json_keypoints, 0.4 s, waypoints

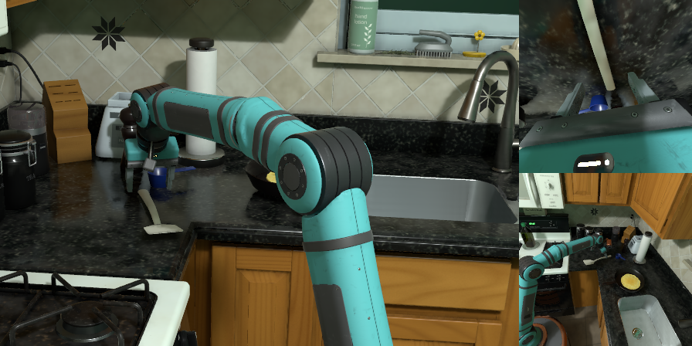R 571 -687 55, 15 -38 -91, 93 36 0, 78. Camera 233 885 626, 5 -95 -32, -100 -7 3
{"arm": {"points": [553.5, -641.4, 164.9, 525.3, -705.0, 55.6, 616.6, -669.5, 55.3]}}

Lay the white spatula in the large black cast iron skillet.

{"arm": {"points": [559.4, -656.4, 127.9, 531.2, -720.0, 18.5, 622.5, -684.5, 18.2]}}
